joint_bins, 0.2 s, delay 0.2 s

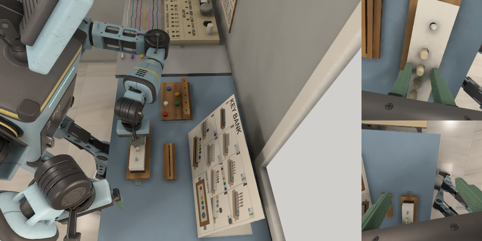R joints 139 68 -86 119 -70 108 -66, 394 -331 305, 0 -1 -100, -87 -50 0, 110. L joints 108 13 -92 111 81 -89 22, 375 -12 87, 1 -1 -100, -97 -23 -1, 32. Torso joints 416. Base. Camera 609 -436 920, -9 55 -83, 98 19 2

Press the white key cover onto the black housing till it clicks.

128 128 128 128 128 128 128 255 126 128 126 127 125 129 128 64 128 128 128 128
